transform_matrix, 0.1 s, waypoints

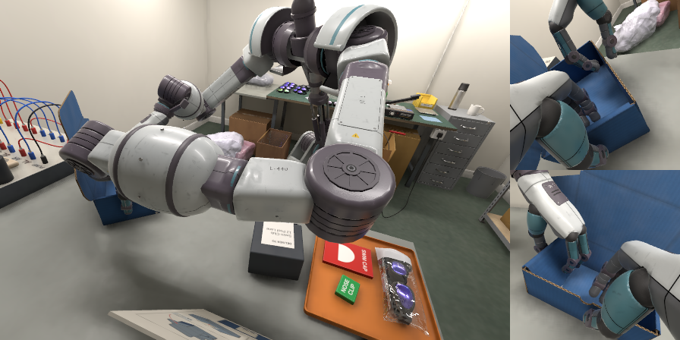R 609 -40 89, 0 27 -96, 100 3 1, 21, tips 22 36 153, 28 79 154, 5 77 153. L 692 78 53, 1 -2 -100, 5 100 -2, 40, tips 21 -29 153, 30 -89 154, 6 -90 154. Base. Camera 668 677 491, -46 -72 -51, -87 49 9
right matrix: -0.029 1.000 0.003 0.609 0.963 0.028 0.269 -0.040 0.269 0.011 -0.963 0.089; gripper: 0.021; thumb: 0.022 0.036 0.153; index: 0.028 0.079 0.154; middle: 0.005 0.077 0.153
left matrix: -0.999 0.048 0.009 0.692 0.048 0.999 -0.016 0.078 -0.010 -0.016 -1.000 0.053; gripper: 0.040; thumb: 0.021 -0.029 0.153; index: 0.030 -0.089 0.154; middle: 0.006 -0.090 0.154
base: 0.000 0.000 0.000

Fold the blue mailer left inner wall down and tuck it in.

right matrix: -0.042 0.999 0.018 0.609 0.970 0.036 0.239 -0.041 0.238 0.028 -0.971 0.129; gripper: 0.040; thumb: 0.022 0.027 0.154; index: 0.029 0.088 0.155; middle: 0.006 0.088 0.154
left matrix: -0.999 0.048 0.012 0.692 0.048 0.999 -0.008 0.083 -0.012 -0.007 -1.000 0.050; gripper: 0.019; thumb: 0.022 -0.037 0.152; index: 0.030 -0.083 0.153; middle: 0.006 -0.086 0.153
